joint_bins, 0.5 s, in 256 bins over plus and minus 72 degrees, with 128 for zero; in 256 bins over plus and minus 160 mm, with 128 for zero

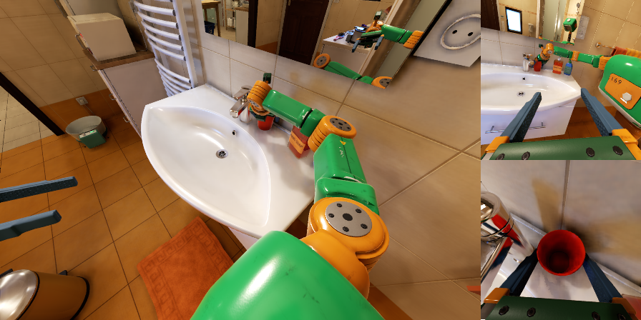R joints 74 66 -66 78 -139 83 72, 454 -498 934, 33 -60 -73, -88 -47 -1, 80. L joints 86 42 -76 51 -20 97 -68, 397 84 1071, -24 -95 -19, -94 19 27, 80. Torso joints 741. Camera 112 -53 1307, 49 -44 -76, -67 -75 0

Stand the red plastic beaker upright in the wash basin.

127 127 128 126 128 126 128 255 128 128 128 128 128 128 128 255 128
